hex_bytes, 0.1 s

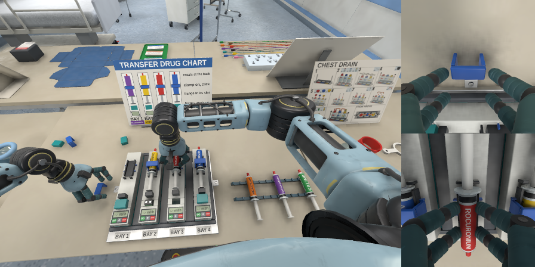R -90 517 275, 0 100 0, -100 0 -6, 14, tips 19 -15 129, 19 15 130, -19 15 130, -19 -15 129. L -356 567 190, 30 95 1, -4 0 100, 48, tips 19 33 131, 19 -32 131, -19 -32 131, -19 32 131. Base. Camera 611, 0 79 61, 100 0 0

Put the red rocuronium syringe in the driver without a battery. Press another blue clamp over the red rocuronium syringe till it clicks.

7FF7FD821800800800FEB80080080080080080080080080080080080080080080080080080085D800800800800800800800800800800800800800800800
